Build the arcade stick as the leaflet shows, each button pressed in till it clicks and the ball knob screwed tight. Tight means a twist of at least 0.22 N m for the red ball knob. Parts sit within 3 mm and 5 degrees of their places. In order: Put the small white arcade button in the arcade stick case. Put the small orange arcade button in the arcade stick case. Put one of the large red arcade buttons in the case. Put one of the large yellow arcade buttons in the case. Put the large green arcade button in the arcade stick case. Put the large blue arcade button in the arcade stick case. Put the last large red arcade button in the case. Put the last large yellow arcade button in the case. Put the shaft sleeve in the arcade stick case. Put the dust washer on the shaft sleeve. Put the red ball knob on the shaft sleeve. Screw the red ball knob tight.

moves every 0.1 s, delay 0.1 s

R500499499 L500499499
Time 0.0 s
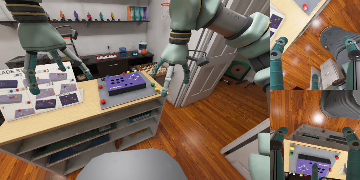C538 R536552329500600500400500491142t500418647i571541647m429541647e598518308 L441538316500600500600500509142t500582647i571459647m429459647e390505276 E495538

R500497499 L500497499
R500492499e499493501 L500492499e501493502
R500484498e499486501 L501484498e501486502
R500475498e499478501 L501476498e501478502
R501469498e498472500 L501469498e502472501
R501467499e498470499 L500467499e503470500
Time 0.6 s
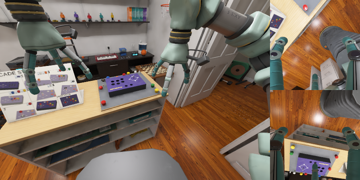C538 R536551328500600500400500491142t500418647i571541647m429541647e598518307 L441538316500600500600500509142t500582647i571459647m429459647e390504276 E495538

R500469499e498471500 L500469499e503471500
R500472499e498474500 L500472499e502474501
R500475499e499476501 L500474499e501476502
R500475499e499476501 L500474499e501476502
R500475499e499476501 L500475499e500476502
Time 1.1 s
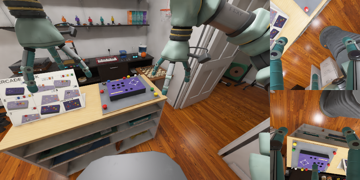C538 R536550329500600500400500491142t500418647i571541647m429541647e597517307 L441536316500600500600500509142t500582647i571459647m429459647e390503275 E495538

R500474499e499475501 L500474498e501475502
R500473498e499475501 L501474498e501475502
R500474498e499476501 L501473498e501475502
R501474498e499476502 L501474499e501476502
R501478499e500479503 L500478499e499478503
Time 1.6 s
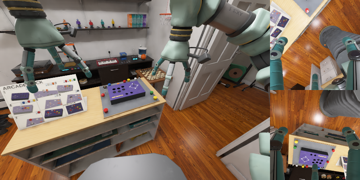C538 R536550328500600500400500491142t500418647i571541647m429541647e597517307 L441536316500600500600500509142t500582647i571459647m429459647e390503275 E495538

R501484499e501484503 L500484499e498484504
R500492499
hold
hold
hold
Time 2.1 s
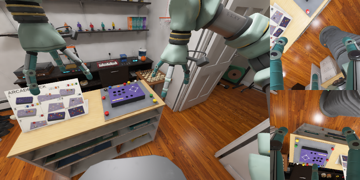C538 R536552329500600500400500491142t500418647i571541647m429541647e598519308 L441539316500600500600500509142t500582647i571459647m429459647e390505276 E495538

hold
hold
B501499504
B503497511
B505495519
B507492527
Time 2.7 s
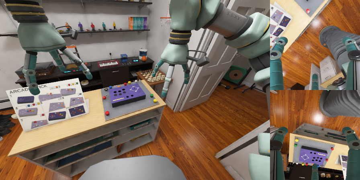C538 R536552329500600500400500491142t500418647i571541647m429541647e598518308 L441538316500600500600500509142t500582647i571459647m429459647e390505276 E495538

B509490536
B510488544
B512486551
B514485557
B516483563
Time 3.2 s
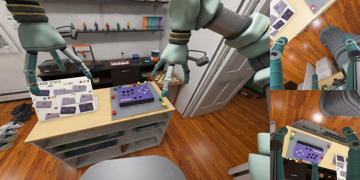C538 R536552329500600500400500491142t500418647i571541647m429541647e598518308 L441538317500600500600500509142t500582647i571459647m429459647e390505276 E495538

B518482569
B519481574
B520480577
B520479580
B521478582
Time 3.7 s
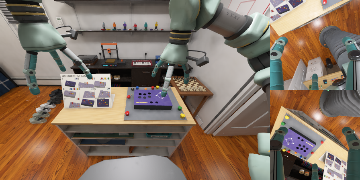C538 R536552329500600499400500491142t500418647i571541647m429541647e598518308 L441538317500600500600500509142t500582647i571459647m429459647e390505276 E495538

B522478583
B522478583
B521479583
B521479581
B520479579
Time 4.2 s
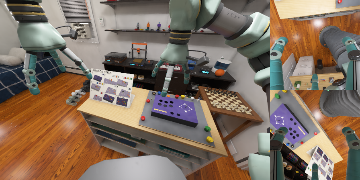C538 R536552329500600499400500491142t500418647i571541647m429541647e597518307 L441538316500600500600500509142t500582647i571459647m429459647e389505276 E495538

B519480576
B518481572
B517482567
B516484561
B514485555
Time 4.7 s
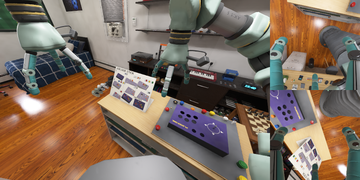C538 R536552328500600499400500491142t500418647i571541647m429541647e596518311 L441538316500600500600500509142t500582647i571459647m429459647e389505274 E495538

B512487548
B510489541
B508491533
B506493525
L500499498 B504496516
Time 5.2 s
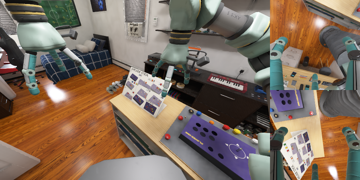C538 R536552328500600499400500491142t500418647i571541647m429541647e598518307 L441538316500600500600500509142t500582647i571459647m429459647e389505275 E495538

B502498508
hold
hold
hold
hold
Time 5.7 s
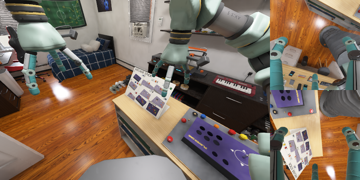C538 R536552328500600500400500491142t500418647i571541647m429541647e598518307 L441538316500600500600500509142t500582647i571459647m429459647e390505276 E495538

hold
E489503
E465509
E431517
E398525
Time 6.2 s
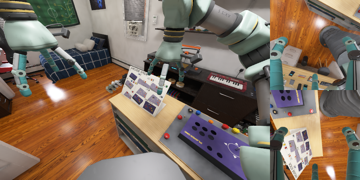C539 R528551331500600500401500483142t500418647i571541647m429541647e591518315 L434538312500600500599500517142t500582647i571459647m429459647e386504267 E490539

E373531
E361534
E364534
E381530
E411522
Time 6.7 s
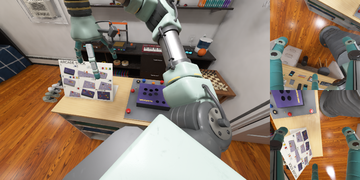C549 R458548327500600500433500425142t500418647i571541647m429541647e517514354 L397534253500600500566500575142t500582647i571459647m429459647e387501189 E452548

E447513
hold
hold
hold
hold
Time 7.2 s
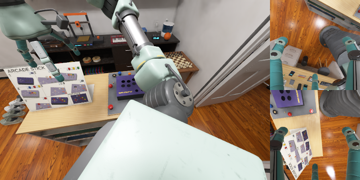C552 R435546314500600500454500411142t500418647i571541647m429541647e486513355 L394533228500600500546500589142t500582647i571459647m429459647e400500163 E438552

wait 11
R509505507500498500500t500505500i496498500m504498500
R518512515500495501500t500512500i490494500m510494500
R529522525500492501500t500511500i490494500m510494500
R537528532500489501500t500509499i491495499m509495499
R542532537500488500500t500506500i491495500m509495500
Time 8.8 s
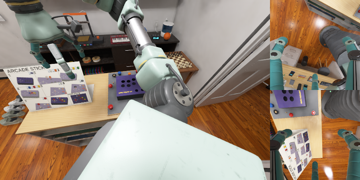C552 R441551320500600500459500409123t500430647i560535647m440535647e492516359 L394533228500600500546500589142t500582647i571459647m429459647e400500163 E438552

R544534539500487500500t500505500i490494500m510494500
R544534539500487500500t500506500i490494500m510494500
R544534538500487499500t500507500i490494500m510494500
R543534538501487499500t500508500i490494500m510494500
R544534538501488499500t500508500i490494499m510494499
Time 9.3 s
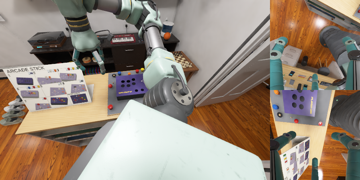C552 R459566336500600499477499403094t500440647i546526647m454526647e515528368 L394533228500600500546500589142t500582647i571459647m429459647e400500162 E438552

R543534538501488500500t500508500i490494495m510494495
R544534538500487500500t500508500i490494490m510494490
R544534538500487500500t500508500i489494488m511494488
R544534539500487500500t500511495i490495491m510495491
R544534538501487500500t500512491i491495495m509495495
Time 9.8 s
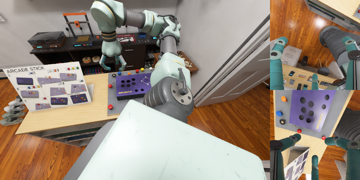C552 R477581353500600499496499400059t500453647i529516636m471516636e540540369 L394533228500600500546500589142t500582647i571459647m429459647e400500162 E438552

R543534538501487500500t500511488i493496498m507496498
R543534538501487500500t500512490
R543534538501488499500t500510495
R543533537501488499500t500508498
R540531535501488500500t500505500
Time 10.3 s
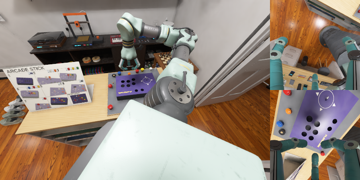C552 R493595368499600499512499401035t500471633i521512632m479512632e562550362 L394533228500600500546500589142t500582647i571459647m429459647e399500162 E438552

R534525529501490500500t500495502i496498498m504498498
R526519521501492500500t500502500i500499500m500499500e517508489
R515510512i501500500e508506495
R507504505i502501501m498501501
hold
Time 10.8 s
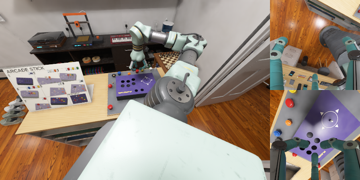C552 R506606380500600500526500403030t500476633i520511632m480511632e572554357 L393533228500600500546500589142t500582647i571459647m429459647e399500162 E438552

hold
hold
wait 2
R500497498
R500496497
hold
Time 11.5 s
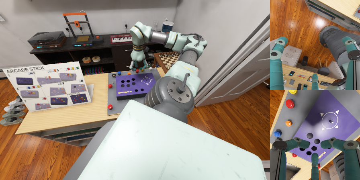C552 R506606380500600500526500403031t500477633i521512632m480512632e572554356 L394533228500600500546500589142t500582647i571459647m429459647e399500162 E438552

hold
hold
R508502508
R516505519
R527509533
R534512542
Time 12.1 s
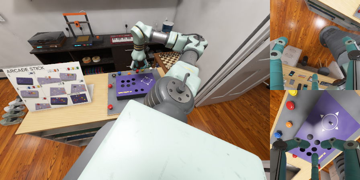C552 R508606383500600500526500404031t500477633i521512632m480512632e573554356 L394533228500600500546500589142t500582647i571459647m429459647e400500163 E438552

R539514548
R540515551e499502500
R540514551e496501503
R540514552e491500506
R541515551e486499509
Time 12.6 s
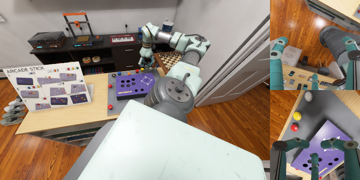C552 R523613403499600499526499403031t500477633i521512632m480512632e575555355 L393533228500600500546500589142t500582647i571459647m429459647e399500162 E438552

R540517550
R536525544
R529533536
R520534524
R511529513
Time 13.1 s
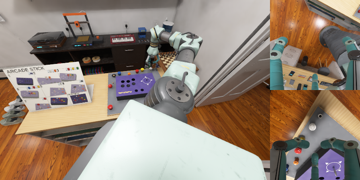C552 R539623423499600499526499404031t500477633i521512632m480512632e567554359 L393533228500600500546500589142t500582647i571459647m429459647e399500162 E438552

R505518505
hold
R500501499
R500499498
hold
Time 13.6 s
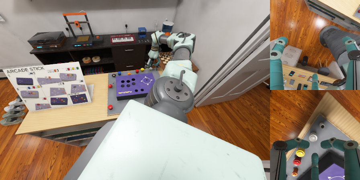C552 R541631426500600500526500403031t500477633i521512632m480512632e563554361 L393533228500600500546500589142t500582647i571459647m429459647e399500162 E438552

hold
hold
R499506500
R499514502500500499500
R498521503
R499523503
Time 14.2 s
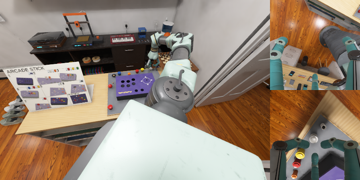C552 R541633427500600500526500403031t500477633i521512632m480512632e562554362 L393533228500600500546500589142t500582647i571459647m429459647e399500162 E438552

R499520502
R500514500
R501507499
R501502498
hold
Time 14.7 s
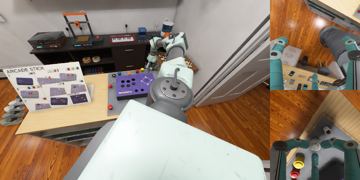C552 R541642428501600500526499403031t500477633i521512632m480512632e556555365 L394533228500600500546500589142t500582647i571459647m429459647e399500162 E438552

Rt500504500i497498500m503498500
Rt500505500i496498500m504498500
Ri496498500m504498500
Rt500504500i496498500m504498500
Rt500503500i496498500m504498500
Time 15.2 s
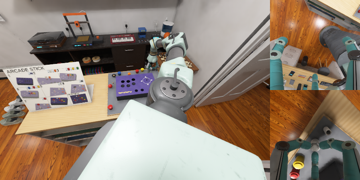C552 R541642428501600500526500403022t500481633i517510632m483510632e555555365 L393533228500600500546500589142t500582647i571459647m429459647e399500162 E438552

Rt500504500i496498500m504498500
Rt500504500i496498500m504497500
Rt500504500i496497500m504497500
Rt500500499i499499499m501499499
Rt500502498i497498497m503498497
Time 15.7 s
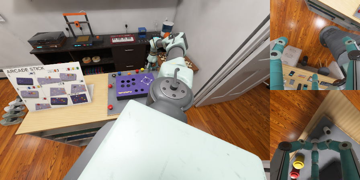C552 R541642428501600500526500403013t500486633i513508633m487507633e555555365 L393533228500600500546500589142t500582647i571459647m429459647e399500162 E438552

Rt500503497i495498496m505498496
Ri496498497
Ri495498497
Rt500503498i495497497m506497497
Rt500504498i494497496m506497496
Rt500504497i493496495m507497495
hold
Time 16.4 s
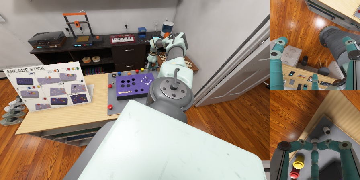C552 R541642428501600500526500403012t500486632i513507632m487507632e555555365 L393533228500600500546500589142t500582647i571459647m429459647e399500162 E438552

R500491498
R500478498i493497496
R500461498
R500445497t500502499i495498497m505498497
R498439489t500503499
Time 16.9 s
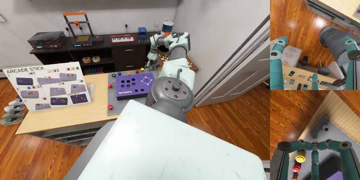C552 R541634428500600500526500404012t500486632i513507632m488507632e559554363 L393533228500600500546500589142t500582647i571459647m429459647e399500162 E438552

R493441476t500503498i494498496m506497496
R488453461t500504498i493497496
R483470447t500504497i493497495
R480485437
R478494432e530509478
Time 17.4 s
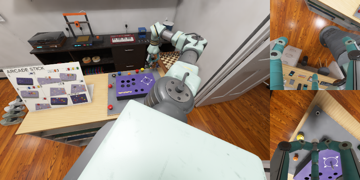C552 R536615415500600501526500403012t500486632i513507632m488507632e572554356 L393533228500600500546500589142t500582647i571459647m429459647e399500162 E438552

R477498430e526510479
R476499430e521510482
R476499429e516510485
R477499429
R477500429
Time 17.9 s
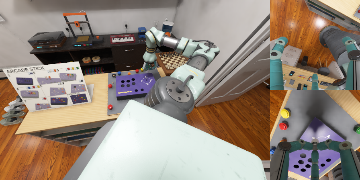C552 R526614387501600501526501403012t500486632i512507632m488507632e584558347 L393533228500600500546500589142t500582647i571459647m429459647e399500162 E438552

R477500429
R478504432e501507499
R480512436e497510502
R484521449
R490526467
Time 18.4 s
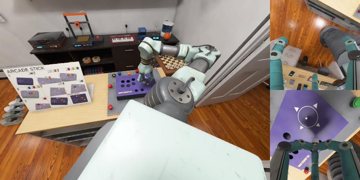C552 R518616362501600501526501403012t500486632i512507632m488507632e586561345 L393533228500600500546500589142t500582647i571459647m429459647e399500163 E438552

R495523483
R499514493
hold
R501500498500500501500
R501499498
